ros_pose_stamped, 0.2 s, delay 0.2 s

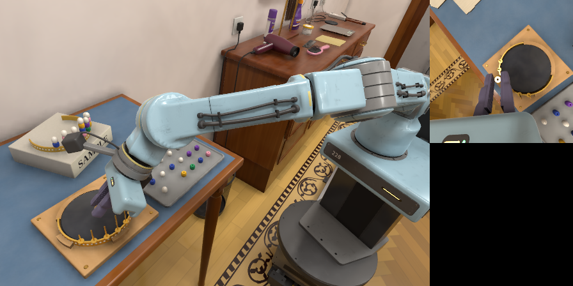R 869 -93 895, 63 -11 -77, -16 -99 0, 12. Camera 905 257 1289, -49 -62 -61, -83 55 10
pose: {position: {x: 0.8691, y: -0.0927, z: 0.8948}, orientation: {x: 0.938, y: -0.076, z: 0.337, w: 0.029}}
gripper: {position: 0.0125}

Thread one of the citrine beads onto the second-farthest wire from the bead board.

pose: {position: {x: 0.8737, y: -0.0909, z: 0.8872}, orientation: {x: 0.937, y: -0.076, z: 0.339, w: 0.028}}
gripper: {position: 0.0083}
